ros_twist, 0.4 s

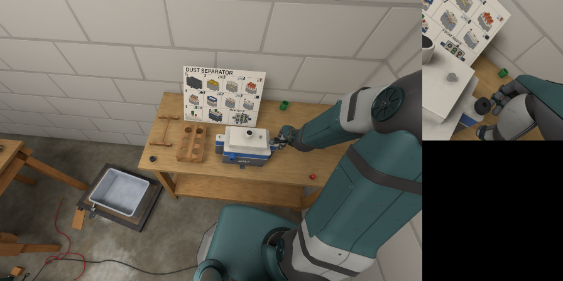R 490 48 154, 0 0 -100, 100 8 0, 33, tips 15 24 125, 22 75 126, 4 68 124. Base. Head 21 58. Camera 4 197 826, 49 19 -85, 35 -94 0

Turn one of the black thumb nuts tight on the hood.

twist: {linear: {x: 0.064, y: 0.031, z: -0.002}, angular: {x: 0.02, y: -0.02, z: 0.05}}
gripper: {position: 0.032}
thumb: {thumb_x: 0.000, thumb_y: 0.000, thumb_z: 0.000}
index: {index_x: 0.000, index_y: -0.003, index_z: 0.000}
middle: {middle_x: 0.001, middle_y: 0.009, middle_z: 0.002}
cmd_vel: {linear: {x: 0.000, y: 0.000}, angular: {z: -0.002}}
head: {pan: 0.00, tilt: 0.00}
